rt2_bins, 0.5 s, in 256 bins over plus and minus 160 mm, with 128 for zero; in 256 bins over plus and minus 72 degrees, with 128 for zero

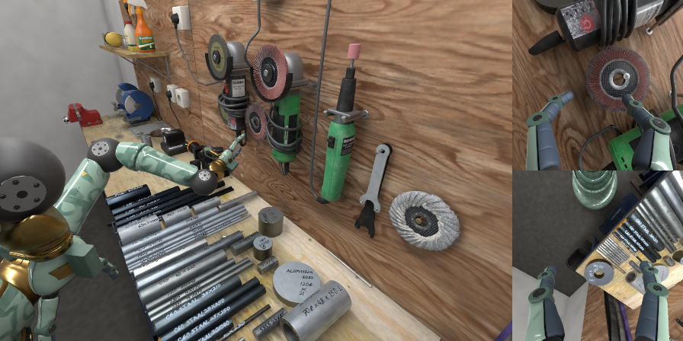R 358 8 307, 0 0 -100, 0 100 0, 83, tips 0 -50 96, 0 49 97. L 423 545 278, 38 89 25, 29 -37 88, 51, tips 0 31 96, 0 -31 97. Camera 578 -135 586, -14 86 -50, 99 15 -1

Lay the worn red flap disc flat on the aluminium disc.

0 128 128 128 128 128 128 0 128 128 128 128 128 128 140 153 138 128 128 127 100 128 128 128 128 128 128
